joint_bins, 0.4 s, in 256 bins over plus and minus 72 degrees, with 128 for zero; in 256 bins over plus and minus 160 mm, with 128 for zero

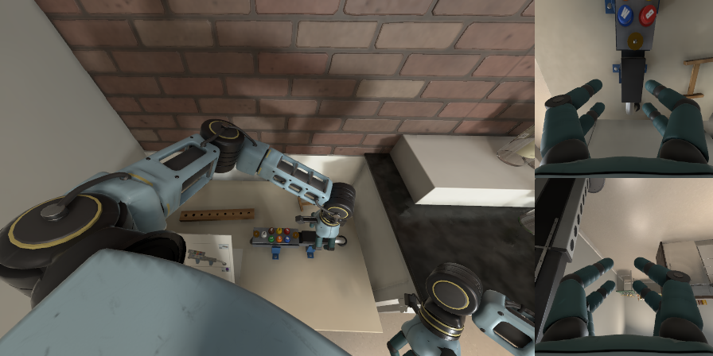R joints 58 66 -94 127 88 -100 136, 191 -268 1063, -61 -20 -76, 31 -95 0, 26, tips 18 -21 131, 19 21 131, -19 20 131, -19 -21 131. L joints 73 16 -104 92 -107 73 110, 398 4 1006, -1 0 -100, 88 48 -1, 55, tips 18 35 131, 19 -36 131, -19 -36 131, -19 36 131. Torso joints 924. Base. Camera 118 36 1616, 52 31 -80, 50 -86 0

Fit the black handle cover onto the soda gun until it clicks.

128 128 128 128 128 128 128 59 128 128 128 128 128 128 128 128 128 128 128 128 133 128 132 139 130 135 137 128 128 128 128 128 128 128 128 128 128 128 128 128 128 128 128 128
